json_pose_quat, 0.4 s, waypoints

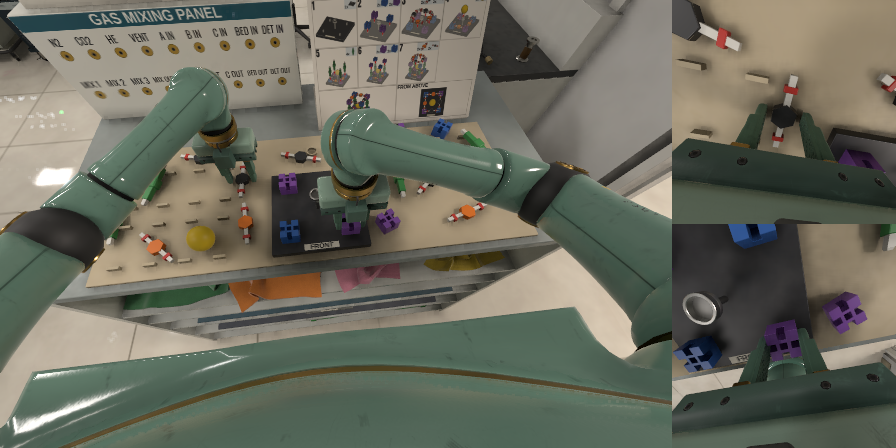R 366 -63 937, 1 -1 -100, 1 -100 1, 36. L 530 169 904, 0 0 -100, -2 -100 0, 44. Base. Camera 120 -7 1388, 47 -5 -88, -11 -99 0
{"right": {"position": [0.366, -0.063, 0.937], "rotation": [0.003, 1.000, 0.005, 0.003], "gripper": 0.036}, "left": {"position": [0.530, 0.169, 0.904], "rotation": [0.001, -1.000, 0.008, 0.002], "gripper": 0.044}, "base": [0.000, 0.000, 0.000]}

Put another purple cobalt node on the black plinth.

{"right": {"position": [0.366, -0.063, 0.926], "gripper": 0.000}, "left": {"position": [0.530, 0.168, 0.903], "rotation": [0.001, -1.000, 0.007, 0.002]}}
